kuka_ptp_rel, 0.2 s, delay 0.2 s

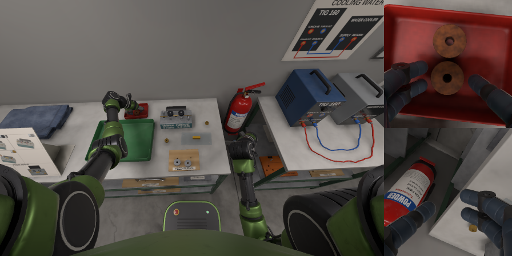R joints -7 -18 134 -43 -72 -112, 461 -257 979, 45 -5 -89, -49 82 -29, 27, tips 0 -23 145, 12 22 147, -12 22 146. L joints 21 40 47 42 -79 64, 743 397 882, 36 10 -93, 15 -99 -5, 45, tips 0 32 145, 12 -31 147, -12 -31 146. Torso joints 668. Base. Head 0 57. Camera 104 1 1661, 54 0 -84, 0 -100 0

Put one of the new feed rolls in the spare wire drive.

R: GRIP(27.3)
L: PTP_REL {A1 -0.66, A2 -6.12, A3 13.50, A4 0.18, A5 -2.81, A6 6.13}
L: GRIP(45.5)
